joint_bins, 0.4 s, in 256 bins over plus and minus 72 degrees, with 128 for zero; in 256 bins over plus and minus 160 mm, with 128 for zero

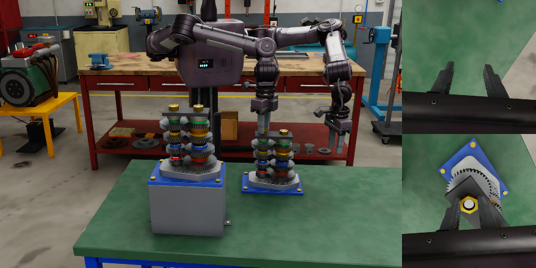R joints 110 -12 -113 67 -72 28 130, 492 109 226, 0 0 -100, -64 77 0, 26. L joints 107 52 -128 83 -67 13 -150, 526 378 141, 0 -1 -100, -100 -1 0, 46. Torso joints 778. Base. Camera 1747 -346 719, -92 16 -36, 18 98 -2

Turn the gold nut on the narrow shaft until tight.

122 129 136 124 119 120 179 98 128 128 128 128 128 128 128 106 128 128 128 128
